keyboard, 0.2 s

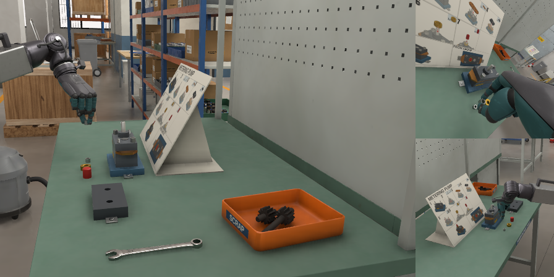R -350 270 1174, 0 100 1, 82 0 -58, 0, tips 15 39 122, 16 62 122, 7 32 74, -8 28 65, -17 31 57. Base. Camera 388, 1 26 97, 100 -3 0

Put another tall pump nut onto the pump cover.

> d26 r26 s21 thumb 0 -1 1 middle 0 0 -1
